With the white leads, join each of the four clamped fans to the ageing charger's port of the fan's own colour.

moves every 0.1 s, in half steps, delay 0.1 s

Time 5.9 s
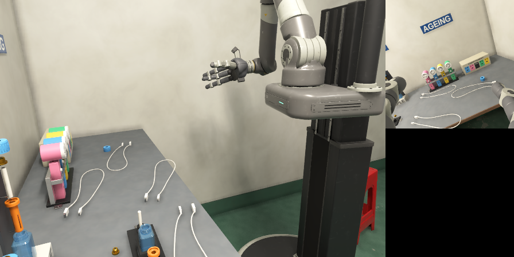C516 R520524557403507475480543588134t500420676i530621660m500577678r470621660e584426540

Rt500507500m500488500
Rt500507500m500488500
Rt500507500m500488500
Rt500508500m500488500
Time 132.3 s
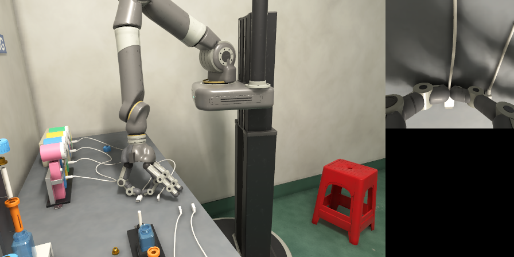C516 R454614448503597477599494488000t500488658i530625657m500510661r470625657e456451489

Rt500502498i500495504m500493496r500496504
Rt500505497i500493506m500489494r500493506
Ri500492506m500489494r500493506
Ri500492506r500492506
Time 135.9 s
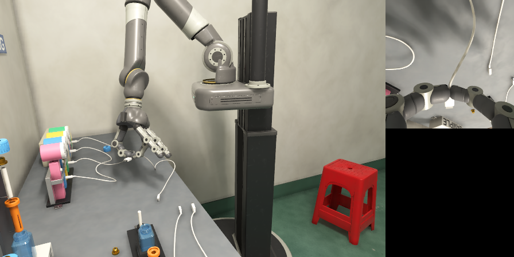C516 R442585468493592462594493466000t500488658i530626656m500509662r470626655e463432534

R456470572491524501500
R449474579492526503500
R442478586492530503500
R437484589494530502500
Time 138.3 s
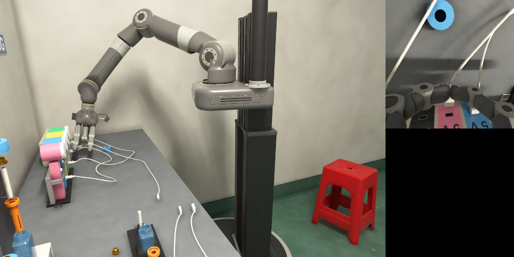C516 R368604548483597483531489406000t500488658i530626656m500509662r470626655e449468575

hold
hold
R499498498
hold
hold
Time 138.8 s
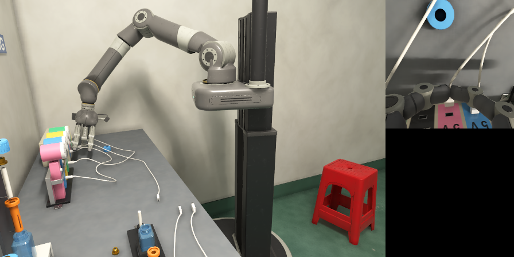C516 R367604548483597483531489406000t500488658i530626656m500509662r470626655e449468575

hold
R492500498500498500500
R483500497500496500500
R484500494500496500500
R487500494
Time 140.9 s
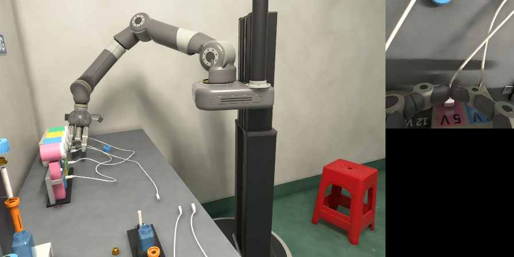C516 R361604546484597483533489406000t500488658i530626656m500509661r470626655e445472572

R481494489
R478494488
R478492485
R479492483
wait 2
R485494488
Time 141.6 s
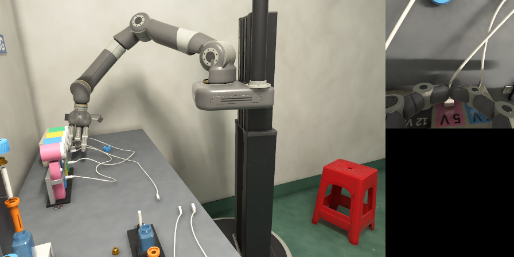C516 R361604546484597483533489406000t500488658i530626656m500508661r470626655e445472572

R491496494
R497500499
R504500502
R504500502
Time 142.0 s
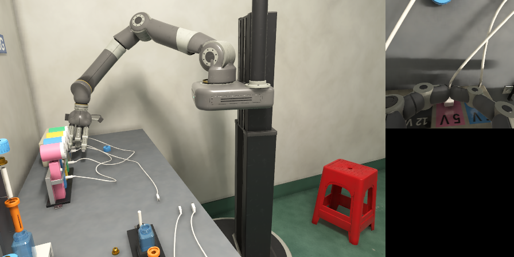C516 R361604546483597483533489406000t500488658i530626656m500508661r470626655e446471572

R502500503
R502500503
hold
hold
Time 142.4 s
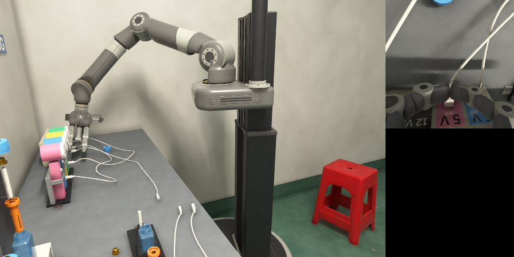C516 R361604546483597483534489406000t500488658i530626656m500509661r470626655e446472573

hold
Rt500496499i500499501m500505498r500498502
Rm500506498
R503500501t500495499m500506498
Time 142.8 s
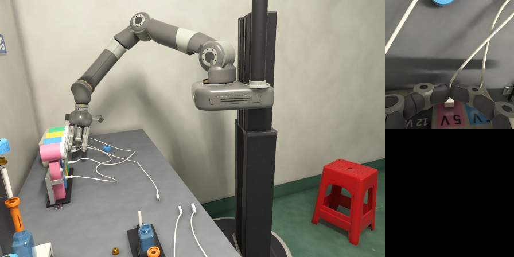C516 R361604546483597483534489406000t500487658i530625656m500510660r470626656e446472573

Rt500497500m500503500
R502498499t500499500m500500501
R503490501
R510484505t500501501
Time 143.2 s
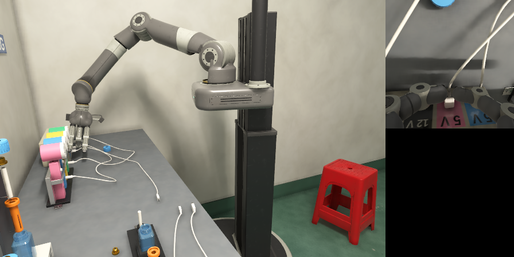C516 R362603546483597483533489406007t500484657i530625657m500514660r470625657e447471573

R525482510
R539482515
R551486519
R548490519
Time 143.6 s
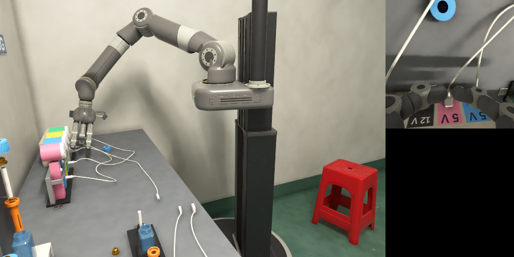C516 R368600549483597483533490406005t500485658i530625657m500513660r470625657e452464576

R527496509
hold
hold
R500500500
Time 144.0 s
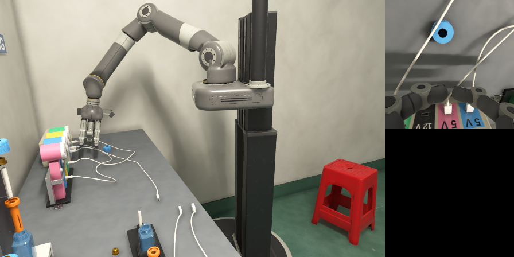C516 R373599550483597483533489406005t500485658i530625657m500513660r470625657e454462577

R510498493499496503500
R533494478497490509500
R558492457494482516500
R577492438490472518500
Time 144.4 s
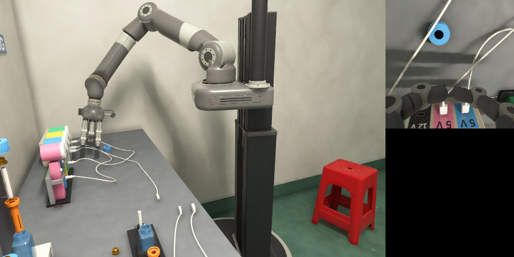C516 R378598547479596480539490408005t500485658i530625657m500513660r470624657e458458579

R584494424489464517500
R583496419492462513500
R581496416491464508500
R579500412492462505500
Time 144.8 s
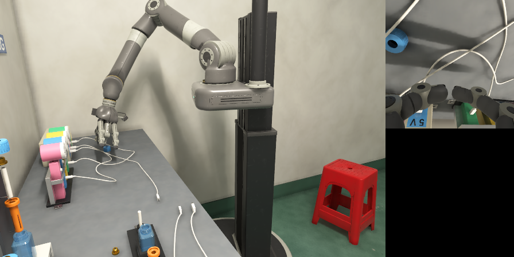C516 R396597530475592468563490423005t500485658i530625657m500513660r470624657e464454583

R579502412492462505500
R578502411492462503500
R575502410496462501500
R572502410497462499500
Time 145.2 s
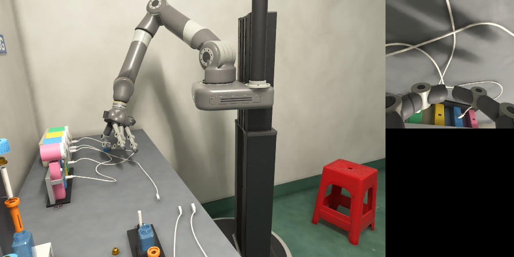C516 R414597510483589457583489445005t500485658i530625657m500513660r470624657e463455582

R574504409499462498500
R574504409501462497500
R572506410503464498500
R574508409506464498500
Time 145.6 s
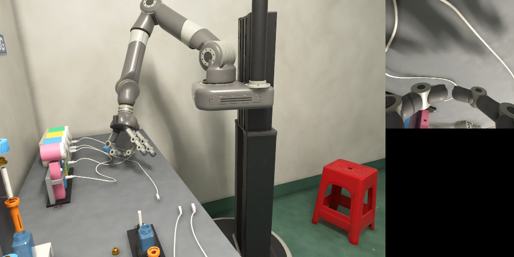C516 R431597490497589455595489471005t500485658i530625657m500513660r470624657e455453569

R573508407508464497500
R570506409509464496500
R569508412511464498500
R568512410514466500500e478498371
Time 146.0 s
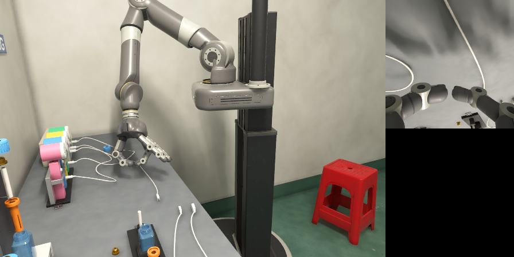C516 R447599470510592461599488497005t500485658i530625657m500513660r470624657e447451543

R568514410517466501500e482508378
R561514417518472502500e492510381
R552516430518478502500e503508384
R542516444517486503500
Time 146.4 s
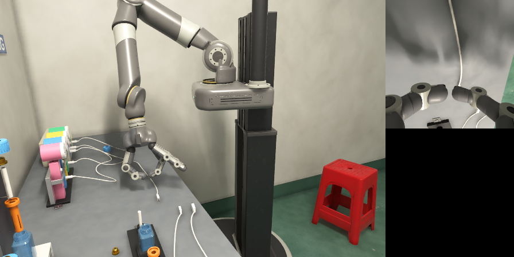C516 R462603451516596477597488519005t500485658i530625657m500513660r470624657e445453516

R531514460514494503500
R517506479
hold
R498500501500500500500
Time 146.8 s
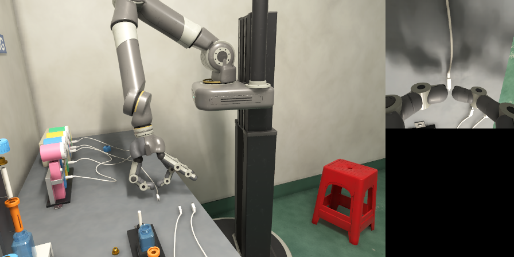C516 R467605444515598485597488523005t500485658i530625657m500513660r470624657e447453505

hold
hold
R506512498500498500500
R509526496500496500500
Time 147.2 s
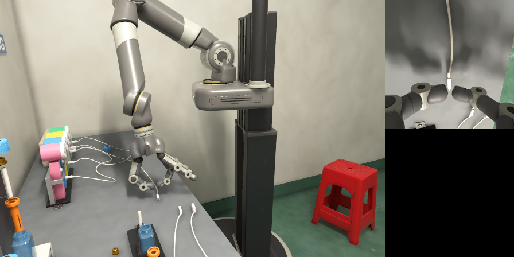C516 R467606444515598486597488523005t500485658i530625657m500513660r470624657e447454504

R506530494
R501524497
R492512498
R483504497
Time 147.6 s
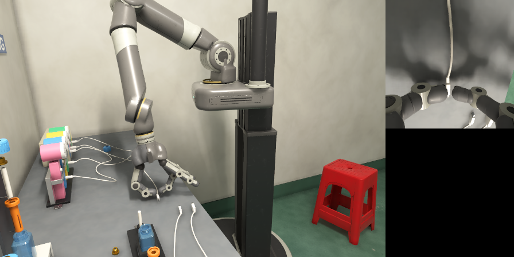C516 R468612443516598486596488524005t500485658i530625657m500513660r470624657e446457500

R485502495
R491502497
R493502497
R494502499
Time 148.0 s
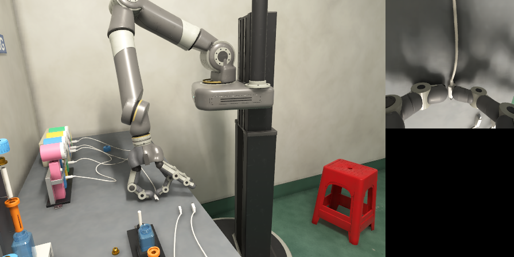C516 R465612442516598486596488524005t500485658i530625657m500513660r470624657e445459501

R494504499
R496504498
hold
hold
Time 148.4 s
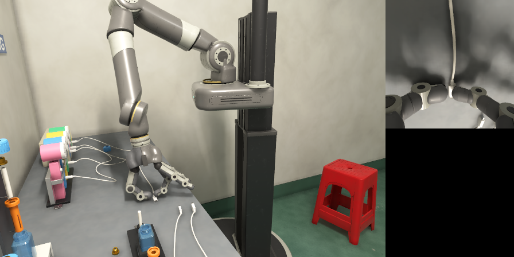C516 R464613442516598486596488524005t500485658i530625657m500513659r470624657e444460501

R498502508500498507500
R497502514496496512500m500500501
R498502516497496509500
R498504516
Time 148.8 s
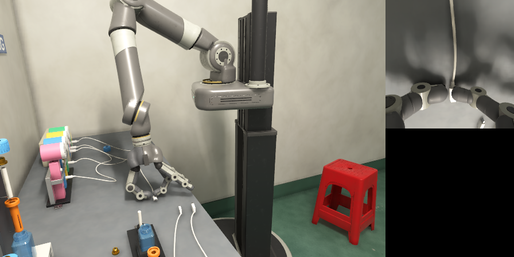C516 R464613444511598485596494526004t500485658i530625657m500512659r470624657e449455496

R499506513
R499506506
Rm500502502
R499504498m500501501
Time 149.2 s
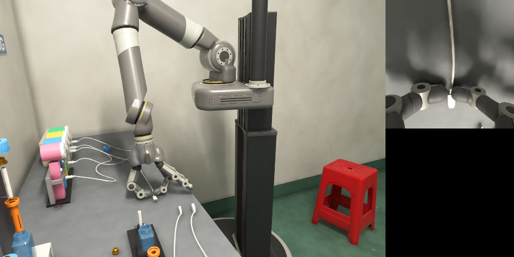C516 R464614446510598485596494527004t500485658i530625657m500513660r470624657e450455495

R502504499
R502506499t500499500m500500499
hold
hold
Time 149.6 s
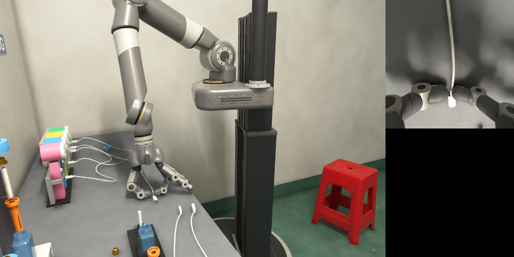C516 R464614446510598485596494527004t500485657i530625657m500513660r470624657e450455494

hold
Rt500502501m500496500
R503504498t500503501
Rm500496500
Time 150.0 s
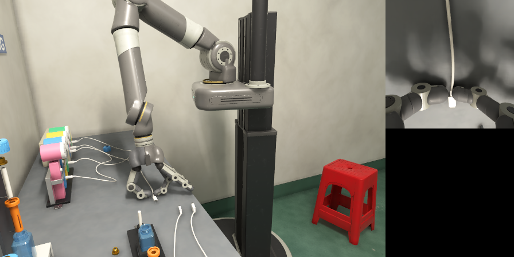C516 R464614446510598485596495527002t500486657i530625657m500512660r470624657e450455494

Rt500503501m500496500
Rt500503501m500496500
R502504499t500499501m500499500
Rt500501499i500497502m500495497r500498501
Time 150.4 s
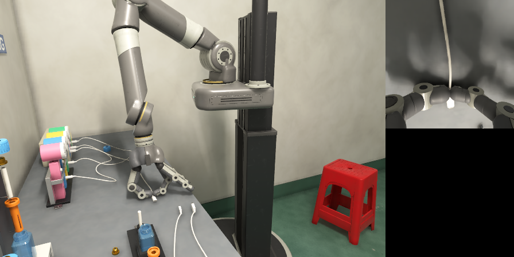C516 R464614446510598485596495527000t500488657i530625657m500510660r470624657e450455494

Rt500504498i500493506m500491495r500494505
R500502500t500506497i500493506m500488493r500493506
R500496500t500511494i500492506m500481488r500492506
R502488499t500514491i500492506m500476483r500492506
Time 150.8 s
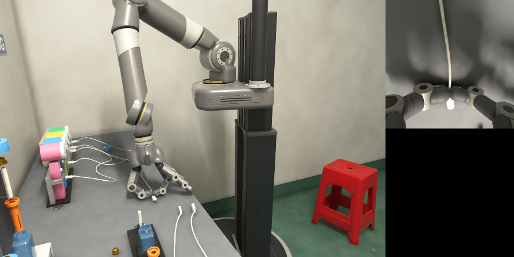C516 R464614446510598485596494527000t500488657i530619662m500509660r470619662e450455494

R502474499t500511493i500492506m500480487r500492506
R500468500t500509495i500492505m500484490r500492505
R500478500t500506497i500492505m500488493r500492505
R500492500i500492505m500489494r500492505
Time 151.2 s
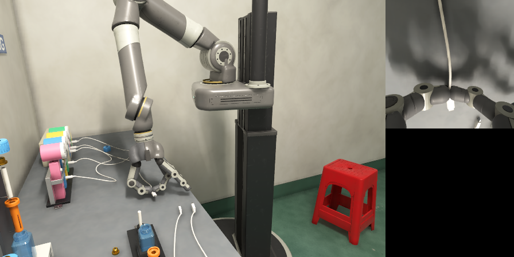C516 R464609445510598485596495527000t500489657i530609669m500509660r470608670e450452499

Rt500504498i500492504m500492495r500493504
Ri500496502m500491495r500497502
Rt500505498i500509494r500509494
Ri500515491r500515490
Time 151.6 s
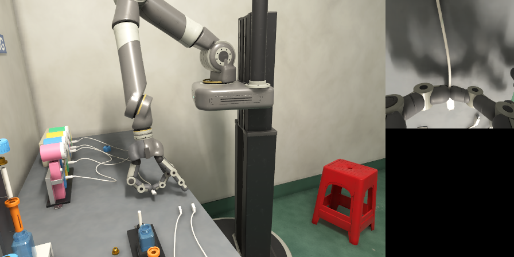C516 R464608445510598485596494527000t500488657i530601673m500509660r470602673e450452499

Ri500515490r500515490
Ri500514489r500514489
Ri500512490r500512490
Rr500508493
